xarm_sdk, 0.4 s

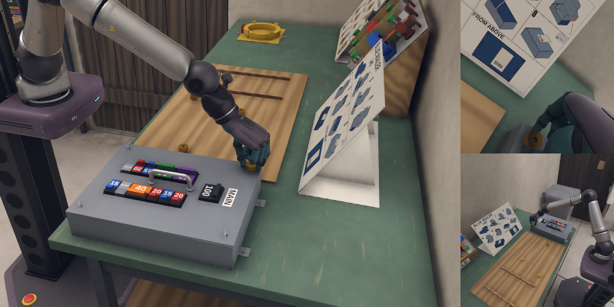R 681 -119 87, 0 0 -100, 100 0 0, 9, tips 15 29 125, 16 64 125, 7 44 69, -10 42 61, -21 41 56. Base. Camera 844 -919 672, -21 80 -56, 96 26 1
arm.set_servo_cartesian([681.4, -118.9, 87.1, -179.9, 0.0, 89.8])
arm.set_gripper_position(83)
arm.move_thumb(15.0, 29.3, 124.7)
arm.move_index(15.8, 63.5, 125.1)
arm.move_middle(6.8, 43.7, 69.4)
arm.move_ring(-9.9, 42.3, 61.5)
arm.move_little(-21.2, 40.8, 56.0)
base.move(0.0, 0.0, 0.0)

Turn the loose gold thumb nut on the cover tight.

arm.set_servo_cartesian([681.1, -117.8, 87.5, -179.9, 0.0, 89.8])
arm.set_gripper_position(142)
arm.move_thumb(9.6, 26.4, 124.2)
arm.move_index(21.1, 68.8, 125.2)
arm.move_middle(6.8, 44.2, 69.0)
arm.move_little(-21.2, 40.9, 55.7)
base.move(0.0, 0.1, 0.0)
